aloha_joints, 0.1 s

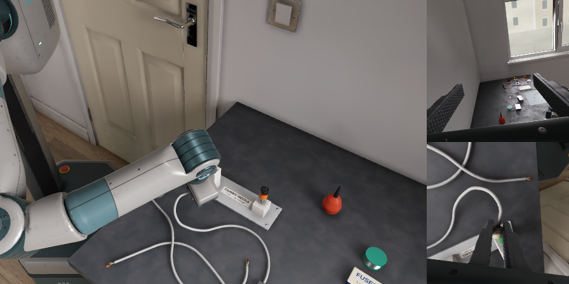R joints 37 59 -28 100 -90 98 0, 540 -397 878, -3 40 -92, -46 81 37, 17. L joints 161 11 -126 143 16 -58 -29, 488 -100 1339, 77 -63 -7, -63 -78 0, 128. Torso joints 689. Camera 555 -940 1575, 4 71 -70, 100 -2 3
[2.816, 0.185, -2.198, 2.495, 0.276, -1.006, -0.513, 1.00, 0.644, 1.031, -0.483, 1.738, -1.574, 1.703, 0.004, 0.13, 0.689]

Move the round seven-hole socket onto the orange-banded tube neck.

[2.817, 0.185, -2.197, 2.496, 0.276, -1.007, -0.513, 1.00, 0.653, 0.996, -0.433, 1.556, -1.402, 1.711, 0.190, 0.00, 0.689]
